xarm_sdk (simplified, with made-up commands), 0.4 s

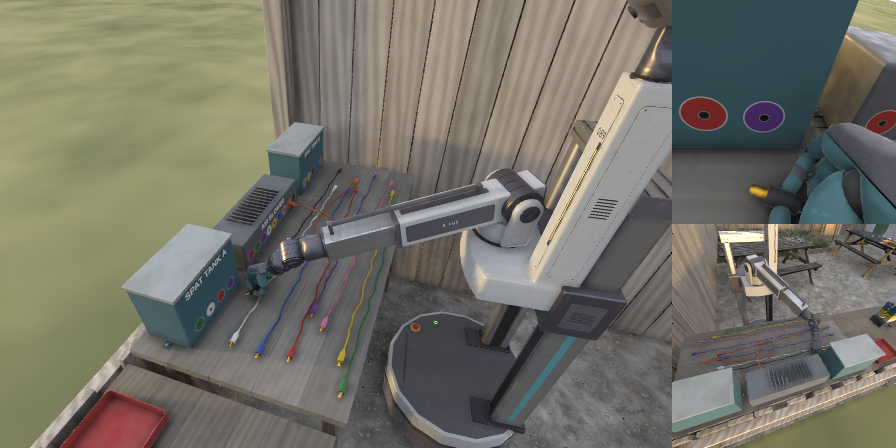R 788 253 8, 17 37 -91, 83 -55 -7, 0, tips 18 35 105, 19 58 103, 7 32 72, -8 28 67, -17 30 58. Base. Camera 378 944 902, 16 -77 -62, -98 -21 2
arm.set_servo_cartesian([787.9, 252.9, 8.2, -175.8, -24.0, 54.8])
arm.set_gripper_position(0)
arm.move_thumb(17.6, 34.6, 105.3)
arm.move_index(19.3, 58.1, 103.3)
arm.move_middle(6.9, 31.8, 72.3)
arm.move_ring(-7.8, 27.7, 66.6)
arm.move_little(-16.6, 29.8, 58.1)
base.move(0.0, 0.0, 0.0)

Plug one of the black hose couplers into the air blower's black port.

arm.set_servo_cartesian([776.9, 233.3, 95.9, -175.2, -23.9, 49.4])
arm.move_thumb(19.5, 50.1, 95.3)
arm.move_index(22.2, 44.2, 94.9)
arm.move_middle(6.9, 31.7, 68.4)
arm.move_ring(-7.7, 27.8, 62.2)
arm.move_little(-16.6, 30.9, 56.0)
base.move(0.1, 0.0, 0.0)
